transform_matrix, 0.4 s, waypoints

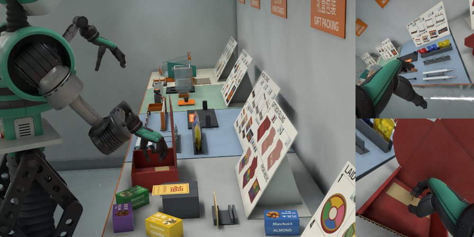R 433 82 72, 2 0 -100, 93 -35 2, 27, tips 15 26 124, 24 67 126, 6 68 126, -9 41 66, -21 39 59. L 417 478 368, -1 -1 -100, -100 0 1, 96, tips 15 12 123, 21 -106 124, 4 -106 125, -13 -107 122, -28 -104 102. Base. Camera -198 -1546 697, 40 88 -26, 90 -43 -6
right matrix: 0.355 0.935 0.017 0.433 0.935 -0.355 -0.001 0.082 0.005 0.016 -1.000 0.072; gripper: 0.027; thumb: 0.015 0.026 0.124; index: 0.024 0.067 0.126; middle: 0.006 0.068 0.126; ring: -0.009 0.041 0.066; little: -0.021 0.039 0.059
left matrix: 0.000 -1.000 -0.007 0.417 -1.000 0.000 -0.005 0.478 0.005 0.007 -1.000 0.368; gripper: 0.096; thumb: 0.015 0.012 0.123; index: 0.021 -0.106 0.124; middle: 0.004 -0.106 0.125; ring: -0.013 -0.107 0.122; little: -0.028 -0.104 0.102
base: 0.000 0.000 0.000

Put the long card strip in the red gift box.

right matrix: 0.376 0.926 0.017 0.429 0.926 -0.376 -0.001 0.074 0.005 0.016 -1.000 0.067; gripper: 0.072; thumb: 0.015 0.001 0.124; index: 0.024 0.092 0.126; middle: 0.006 0.092 0.126; ring: -0.010 0.041 0.065; little: -0.021 0.040 0.059
left matrix: 0.000 -1.000 -0.007 0.418 -1.000 0.000 -0.005 0.478 0.005 0.007 -1.000 0.368
